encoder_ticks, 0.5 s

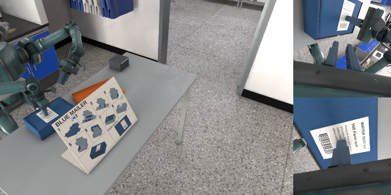R joints 109 12 -105 77 -70 83 -26, 501 -21 88, 1 0 -100, 100 -4 1, 0. L joints 129 52 -125 96 -22 60 22, 465 143 197, -1 -77 -64, 0 -64 77, 18. Torso joints 253. Base. Camera 1485 -365 964, -46 60 -66, 79 61 0
3286,2186,851,2929,1254,2997,1750,0,3514,2644,630,3145,1799,2734,2294,18,253,0,0,2048

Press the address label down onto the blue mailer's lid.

3293,2180,859,2917,1263,3013,1747,48,3516,2643,629,3146,1796,2734,2295,18,252,0,0,2048
